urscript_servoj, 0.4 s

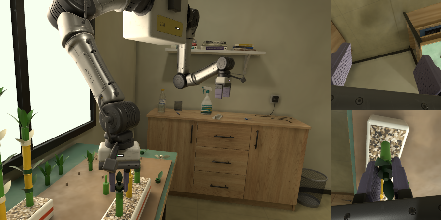R joints 40 64 -92 69 85 -38 50, 361 -564 151, 0 -1 -100, -67 -75 1, 20. L joints -16 14 -3 132 14 -115 13, 274 264 309, 0 0 -100, 0 -100 0, 94. Torso joints 652. Base. Camera 758 -923 441, -58 79 -18, 80 60 4
servoj([0.6937, 1.1204, -1.6116, 1.2007, 1.4766, -0.6631, 0.8661]) # right
rq_move(201) # right
servoj([-0.2748, 0.2490, -0.0514, 2.3125, 0.2482, -2.0057, 0.2258]) # left
rq_move(0) # left
set_torso([0.652])
set_base([0.000, 0.000, 0.0000])

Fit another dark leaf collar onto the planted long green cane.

servoj([0.6768, 1.0979, -1.6085, 1.1687, 1.4855, -0.6489, 0.8535]) # right
rq_move(255) # right
servoj([-0.2762, 0.2497, -0.0502, 2.3135, 0.2490, -2.0060, 0.2255]) # left
set_base([0.000, 0.000, -0.0002])
